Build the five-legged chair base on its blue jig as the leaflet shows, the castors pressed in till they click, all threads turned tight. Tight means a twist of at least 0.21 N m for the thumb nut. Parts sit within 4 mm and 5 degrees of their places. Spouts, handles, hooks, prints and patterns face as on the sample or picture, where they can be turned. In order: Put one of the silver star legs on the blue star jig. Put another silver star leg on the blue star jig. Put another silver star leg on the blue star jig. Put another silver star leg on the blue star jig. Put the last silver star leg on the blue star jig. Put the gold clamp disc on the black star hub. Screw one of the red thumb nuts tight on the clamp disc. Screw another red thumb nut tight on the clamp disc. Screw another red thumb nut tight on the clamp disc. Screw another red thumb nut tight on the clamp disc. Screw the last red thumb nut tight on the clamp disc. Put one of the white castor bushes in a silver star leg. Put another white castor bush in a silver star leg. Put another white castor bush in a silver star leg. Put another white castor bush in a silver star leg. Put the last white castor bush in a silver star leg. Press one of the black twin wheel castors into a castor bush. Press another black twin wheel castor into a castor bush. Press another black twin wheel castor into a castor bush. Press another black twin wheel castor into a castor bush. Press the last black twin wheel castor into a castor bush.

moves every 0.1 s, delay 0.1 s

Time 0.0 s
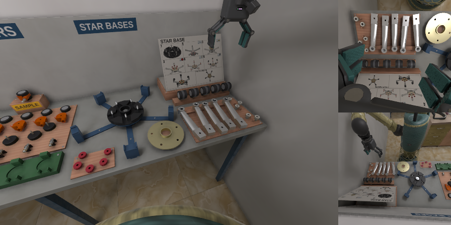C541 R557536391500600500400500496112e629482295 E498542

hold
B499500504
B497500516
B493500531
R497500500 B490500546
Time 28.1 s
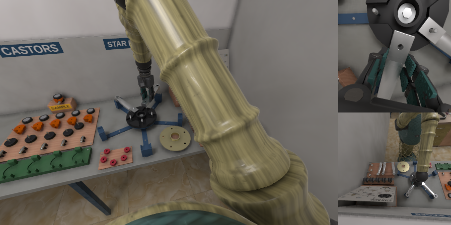C541 R469623427500600499408500538035e488491335 E476542

R500506500
hold
R500500499
hold
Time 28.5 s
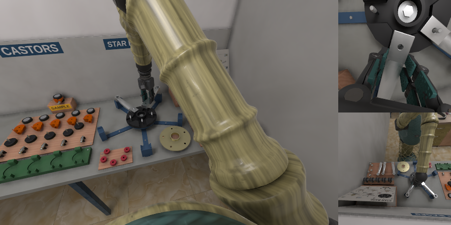C541 R469626427500600499408500538035e488492336 E476542

hold
R500503501
R501508501
R501513500
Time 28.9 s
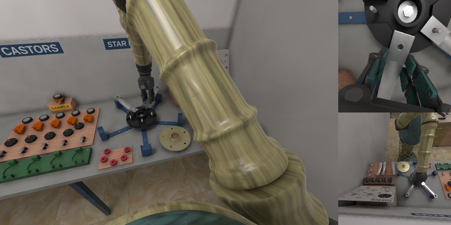C541 R469626428500600499408500538035e488493337 E476542

R500516500
R500515500
R500511499
R500506499
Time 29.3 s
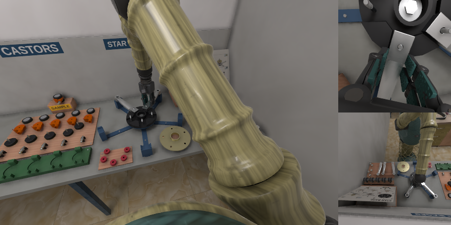C541 R469633428500600499408500538035e488496340 E476542

hold
hold
R500501500500500500510
R500501500500500500509
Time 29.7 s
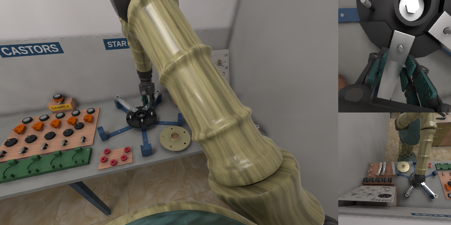C541 R469635428500600499408500538035e487497340 E476542

hold
hold
R500497499
R500489500
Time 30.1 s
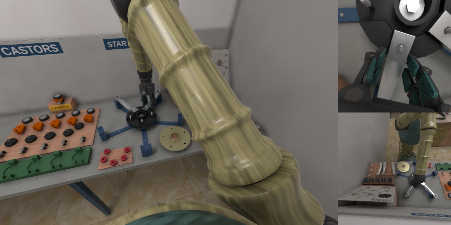C541 R469635428500600499408500538044e487497340 E476542

R502480499500499500500
R512472496500497500500
R524469493500495500500
R537476490500494500500
